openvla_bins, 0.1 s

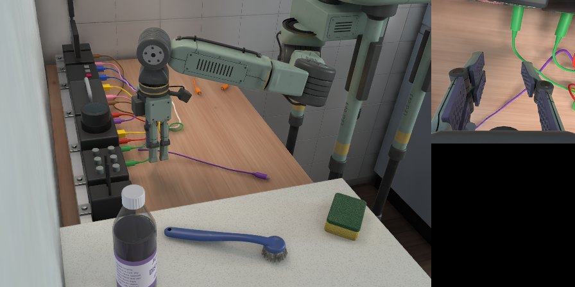R -143 9 1085, -7 83 56, -43 -53 73, 47. Base. Camera 714, 7 -83 -56

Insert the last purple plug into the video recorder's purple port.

139 129 130 130 106 112 101 128 128 128
